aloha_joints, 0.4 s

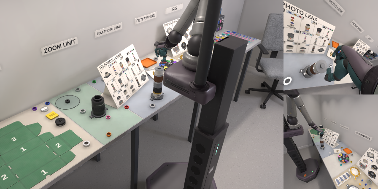R joints 64 39 42 140 26 -36 -44, 394 -127 284, 4 -3 -100, 93 -35 5, 29, tips 16 17 107, 16 77 107, 6 43 74, -10 40 66, -22 39 60. Torso joints 913. Base. Camera -538 1065 1056, 55 -61 -57, -73 -69 3
[1.111, 0.689, 0.733, 2.450, 0.450, -0.623, -0.777, 0.30, 0.016, 0.017, 0.107, 0.016, 0.077, 0.107, 0.006, 0.043, 0.074, -0.010, 0.040, 0.066, -0.022, 0.039, 0.060, 0.913, 0.000, 0.000, 0.000]

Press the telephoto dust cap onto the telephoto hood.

done
